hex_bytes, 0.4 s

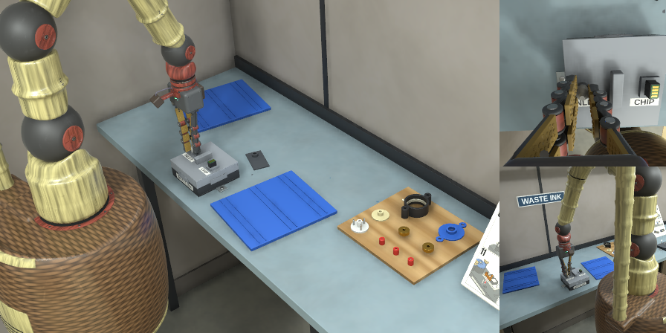R -252 1092 1691, 0 100 1, 57 1 -82, 13. Base. Camera 1171, -5 57 82, 100 9 0

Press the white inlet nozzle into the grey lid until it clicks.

800800821800800800FF7800800800
